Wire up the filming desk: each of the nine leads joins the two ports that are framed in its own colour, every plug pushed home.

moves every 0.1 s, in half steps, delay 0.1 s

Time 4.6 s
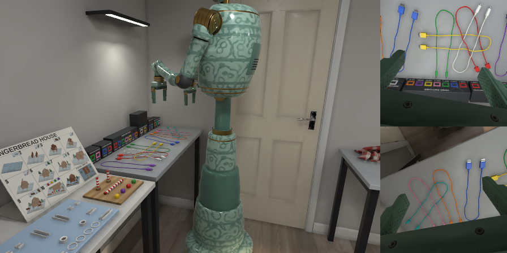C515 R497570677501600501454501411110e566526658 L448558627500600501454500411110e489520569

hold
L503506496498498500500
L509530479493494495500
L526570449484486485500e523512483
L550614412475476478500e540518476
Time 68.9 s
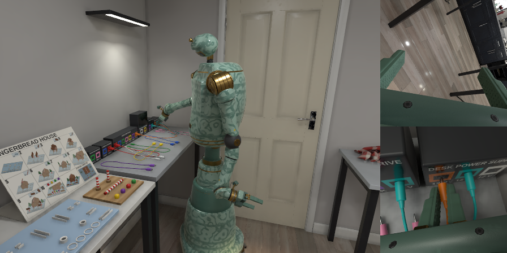C515 R422630763444574538529474592011e518564725 L591685530594532486515428432110e555597546

R491498503
hold
hold
R487498504
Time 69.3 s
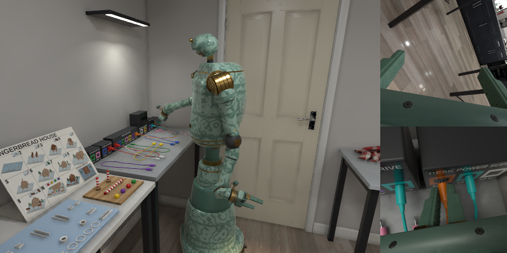C515 R421630763445574538529474592011e517564725 L591685530594532486515428432110e555597546

R479498507
R477498507
R481500505
R481500505
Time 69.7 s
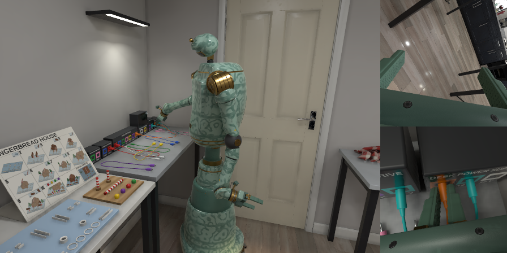C515 R420630764445575538529474592011e515563725 L591685530593533486515428432110e555597546

R483500506
R493500503
R502500500
R502500498
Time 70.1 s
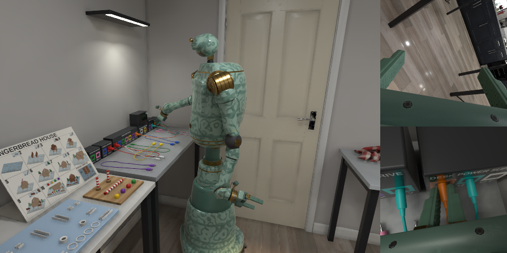C515 R420630764445575538529474592011e515563725 L591685530594533486515428432110e555597546

hold
R500498498500500500500
hold
hold
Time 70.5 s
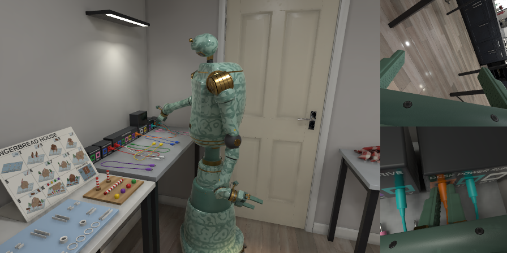C515 R420630764444574538529474592011e516564725 L591685530594532486515428432110e555597547

hold
hold
R502500498500500500521
hold
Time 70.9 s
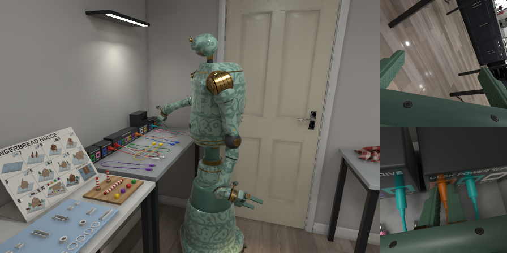C515 R420630764444574538529474592011e516564725 L591685530594532486515428432110e555597546

hold
hold
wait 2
R516476488500500500489
R532452475498502500500
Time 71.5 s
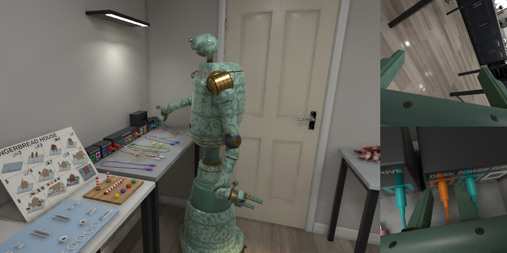C515 R420630763444574538529474592032e518563725 L591685530594532486515428432110e555597546

R545440456496504499500e563488497
R546440438494508501500
R525458415492508501500
R498480394492506499500
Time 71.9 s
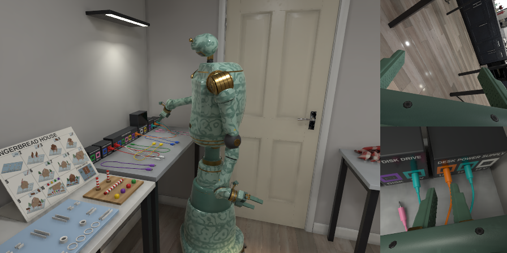C515 R430618752446575538533477592021e531562724 L591685530594532486515428432110e554597546

R481492382494506499500e484546473
R476498379494506499500e473556466
R474500381494506501500e463554464
R473500383494504501500e458554459
